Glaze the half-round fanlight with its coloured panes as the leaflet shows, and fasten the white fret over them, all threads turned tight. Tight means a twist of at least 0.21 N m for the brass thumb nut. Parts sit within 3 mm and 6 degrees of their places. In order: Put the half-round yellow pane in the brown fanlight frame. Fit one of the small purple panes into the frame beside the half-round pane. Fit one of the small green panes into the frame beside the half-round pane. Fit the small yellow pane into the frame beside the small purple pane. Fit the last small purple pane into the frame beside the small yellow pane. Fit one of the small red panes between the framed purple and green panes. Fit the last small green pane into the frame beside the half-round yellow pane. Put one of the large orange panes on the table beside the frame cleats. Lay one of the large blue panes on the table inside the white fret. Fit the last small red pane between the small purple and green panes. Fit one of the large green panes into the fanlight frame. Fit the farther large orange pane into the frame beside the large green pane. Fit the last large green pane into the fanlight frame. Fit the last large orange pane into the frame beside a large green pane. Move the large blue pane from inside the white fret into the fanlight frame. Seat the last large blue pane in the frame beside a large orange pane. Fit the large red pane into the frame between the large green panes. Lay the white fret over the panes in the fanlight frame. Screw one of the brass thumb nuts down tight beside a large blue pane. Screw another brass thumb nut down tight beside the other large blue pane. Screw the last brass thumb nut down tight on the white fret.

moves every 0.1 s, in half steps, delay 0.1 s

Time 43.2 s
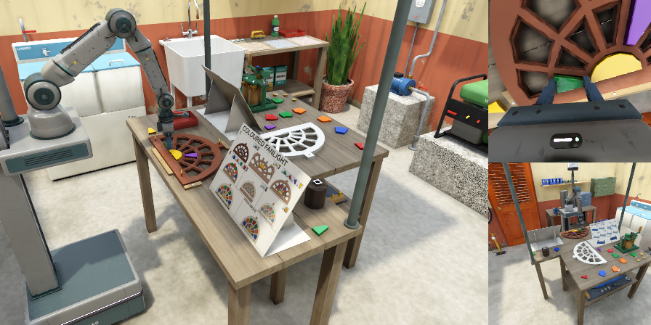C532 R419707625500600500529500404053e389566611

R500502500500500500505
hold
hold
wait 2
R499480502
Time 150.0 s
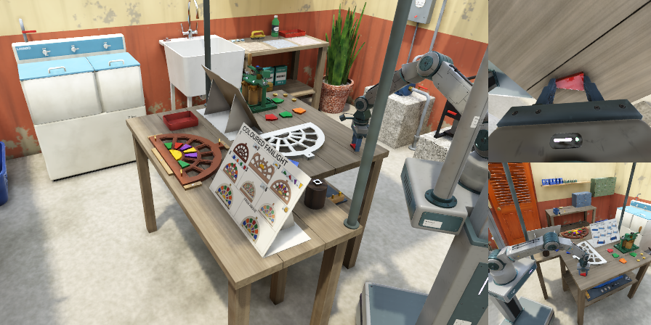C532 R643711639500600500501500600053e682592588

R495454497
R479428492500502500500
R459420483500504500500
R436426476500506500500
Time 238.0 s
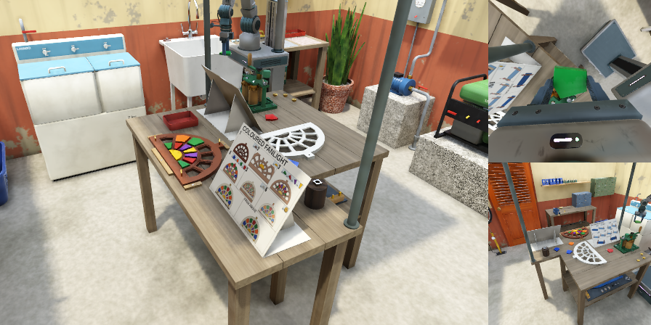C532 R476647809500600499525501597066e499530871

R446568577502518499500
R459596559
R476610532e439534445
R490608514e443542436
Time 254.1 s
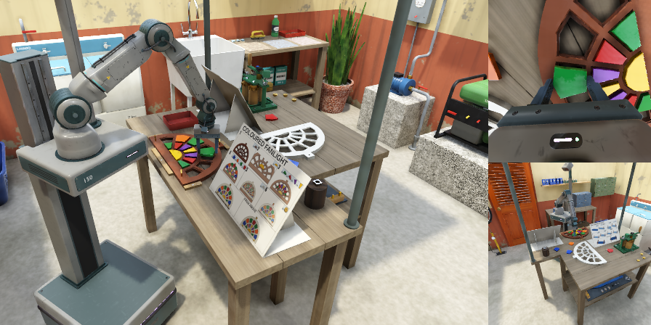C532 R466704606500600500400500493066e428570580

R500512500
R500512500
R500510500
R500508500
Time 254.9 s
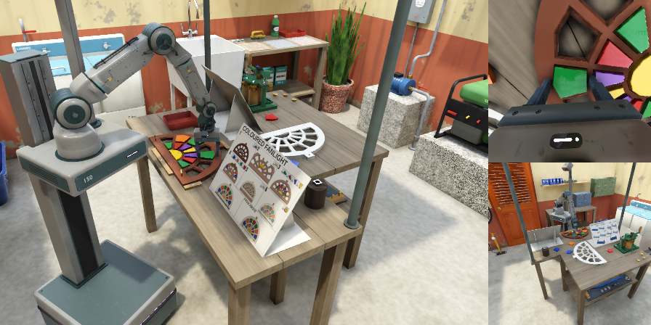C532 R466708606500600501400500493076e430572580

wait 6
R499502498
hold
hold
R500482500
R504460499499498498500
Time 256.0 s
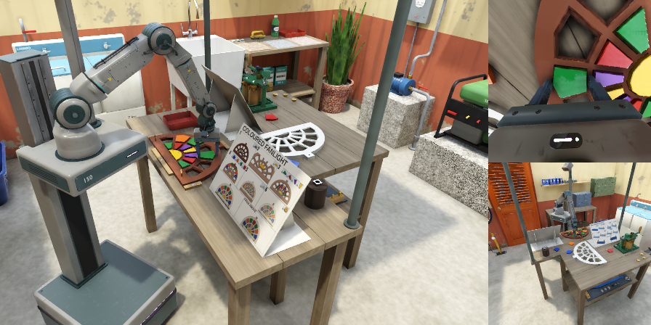C532 R466708606500600501400500493071e430572580

R520442496499486498500
R537442493498472501518
R562452489498460501500
R572466488500452500500
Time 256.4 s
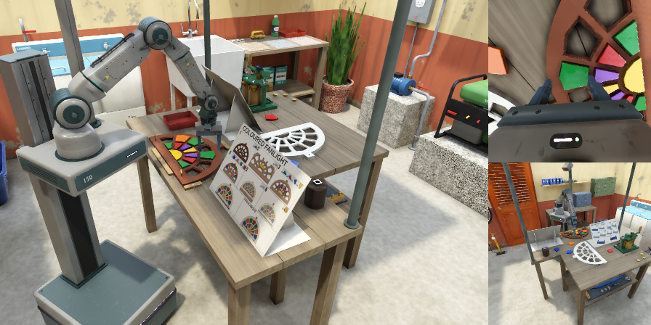C532 R471697605500600500402500481071e429567575

R576480487500446500500
R576488487500444500500
R574496488500444500500
R574498490500444500500
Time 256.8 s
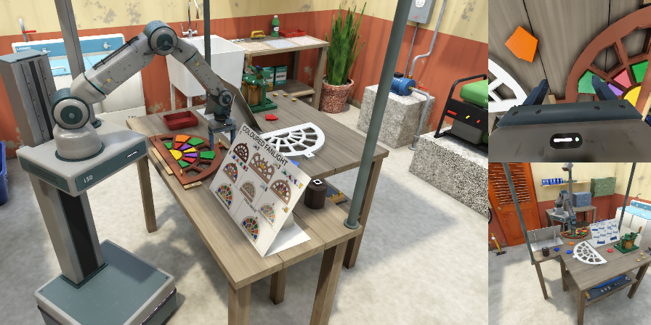C532 R487693603500600500416500446089e437572567

R576502487500444500500
R576504487500444500500
R574508488500448500500
R570512489500452500500
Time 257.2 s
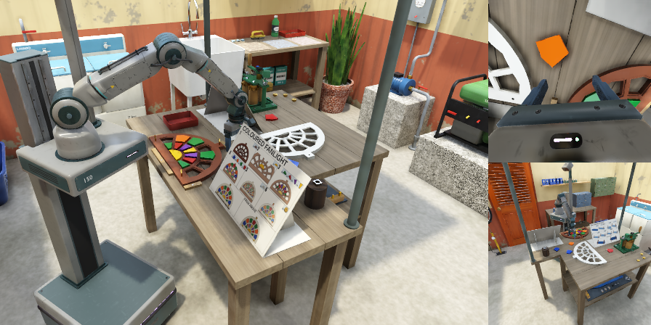C532 R502694601499600500444500417089e444582562

R562522491500460500500
R552530492499470498500
R536536495499480498500
R522538495499488498500
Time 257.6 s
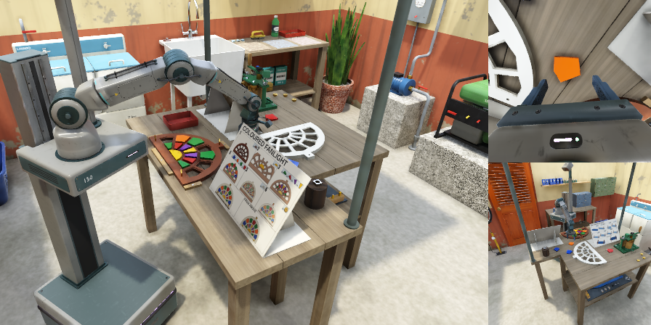C532 R513698599499600500465500406089e449592561

R508526498
R502510499
hold
hold
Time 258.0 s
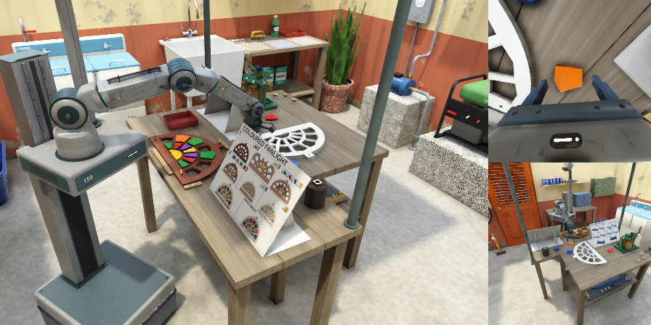C532 R516703599500600500470500405089e450598561

R494510506
R489522512
R488532510
R497534503e507526496
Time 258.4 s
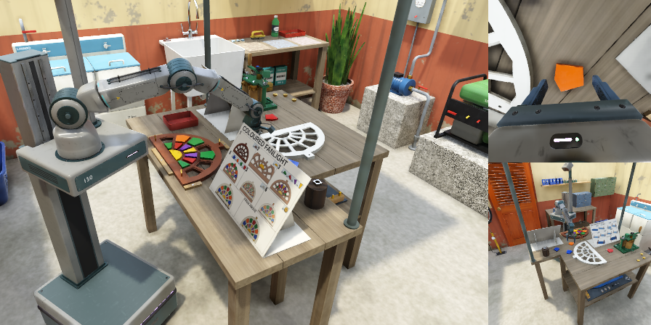C532 R514706600500600500470500405089e450600562

R499530498e507524496
R501522498
R501510502
R498504501
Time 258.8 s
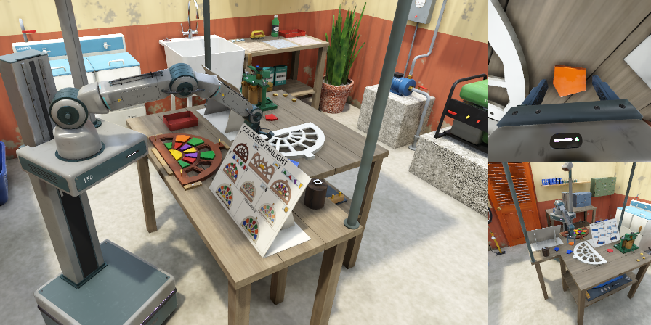C532 R514711600500600500470500405089e451604562

hold
R499498498500500500466
R500500500
hold
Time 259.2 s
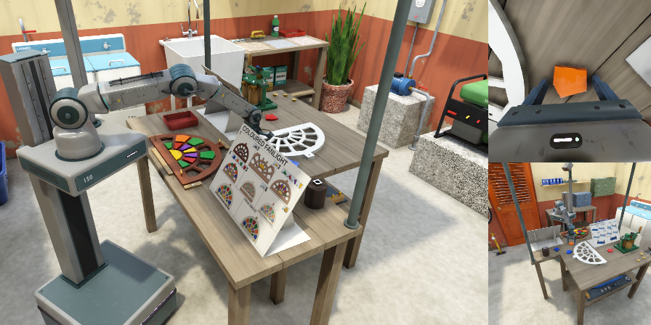C532 R514711600500600500470500405066e451604562

hold
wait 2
R498478501
R496456499500504500500
R484434496502520499500
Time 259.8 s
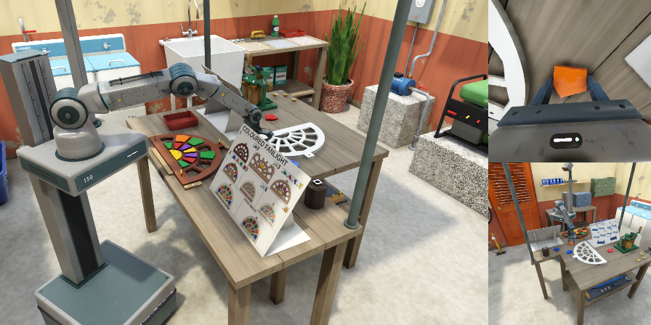C532 R514707601500600500469500405066e451600562

R468432491502536501500
R453440489500550500500
R441454487500558500500
R433470487500562500500
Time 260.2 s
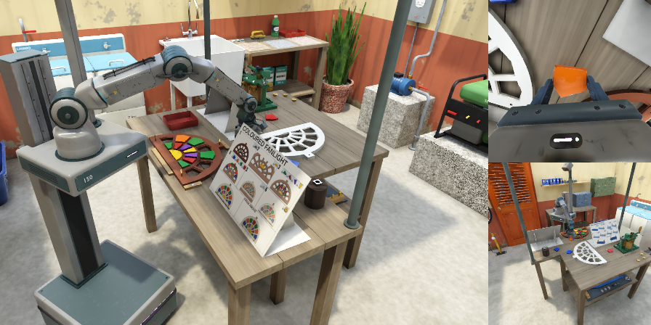C532 R505696599500600500441501419066e445583561

R432480483501564502500
R432490483501566502500
R434494483500566500500
R433498485500566500500
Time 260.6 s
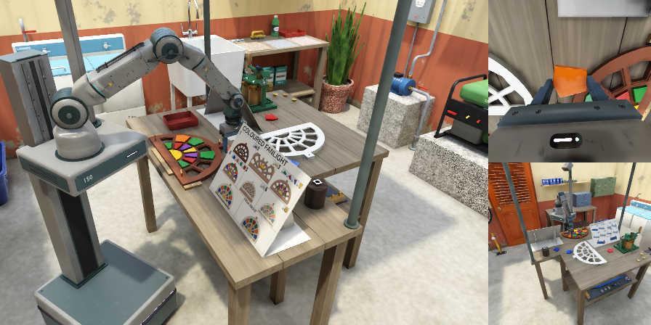C532 R492693595500600501411501454066e438571564

R433500485500566500500
R431502486501566502500
R430504484501564502500
R432508483500560500500
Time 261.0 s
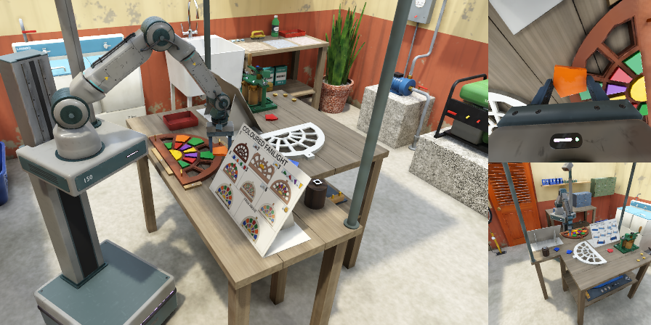C532 R478693592500600500400500499066e431564568

R435514485500554500500
R441522487500544500500
R453530489500534500500
R467536494501522502500
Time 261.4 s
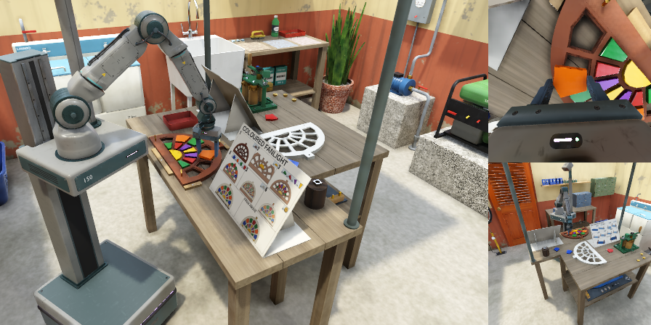C532 R466698589501600500405501532066e426561572

R480536496501512502500
R493522498500504500500
hold
hold
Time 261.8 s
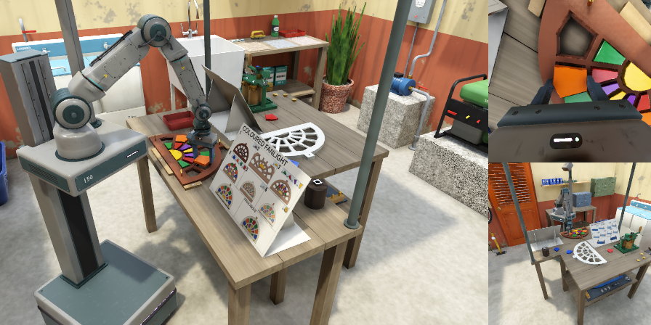C532 R463703589500600500407500537066e428564574

hold
R500500500
R498504501
R498508499
R499510498500502500500
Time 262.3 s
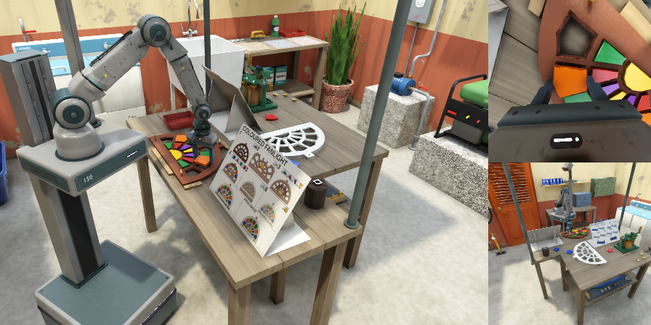C532 R463703589500600500407500537066e428565574

R499512498
R500512500
R500512500
R500510500
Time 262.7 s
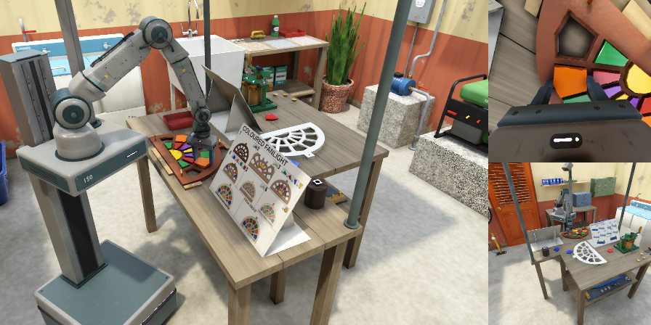C532 R463706588500600500407500538066e429567575

R500508500
R500506500500500500510
R500504500500500500505
hold
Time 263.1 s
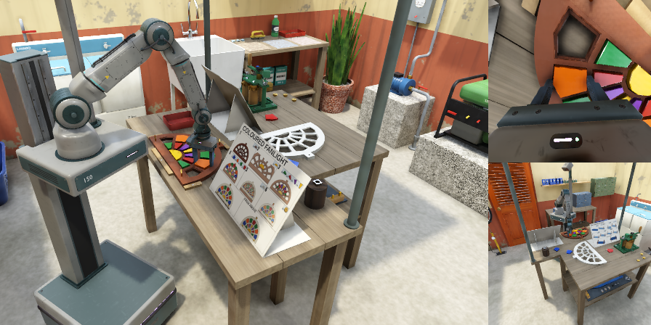C532 R463707588500600500407500538074e430568575

hold
hold
hold
R499480498
R499460498500496500500
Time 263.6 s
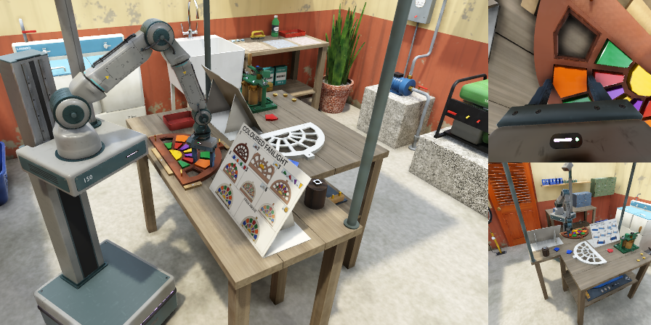C532 R463707588500600500407500538071e430567575

R500450500500482500500e481464479
R498454501500464500518e485466473
R499458498500454500500e489470472
R499460498500454500500e490472474
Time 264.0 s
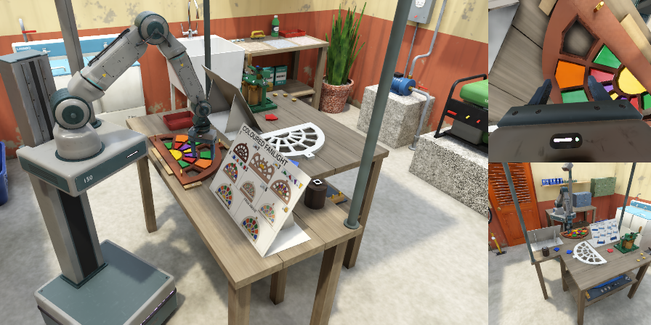C532 R463697588500600500402500517089e426560570

R500464500498458501500e491476478
R500468500498466501500e490480480
R500480500500480500500e492488488
hold
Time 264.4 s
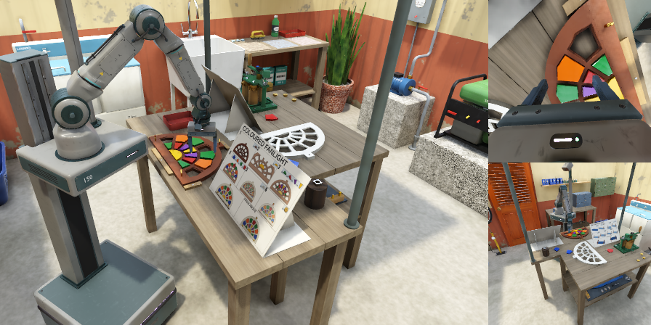C532 R463691589500600500400500493089e424556566

hold
hold
B502500503
B508500513
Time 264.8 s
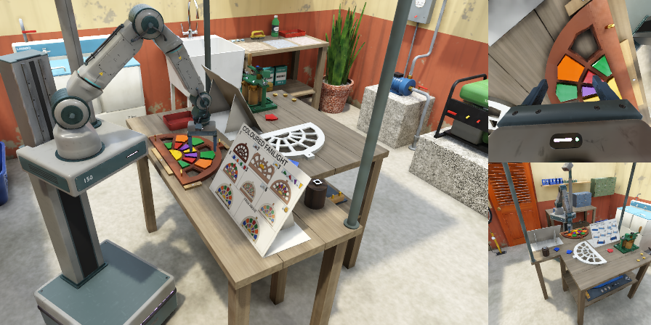C532 R463691588500600500400500493089e424556566

B517500528
R500498500 B527501544
R501498502 B535502556
B542502566
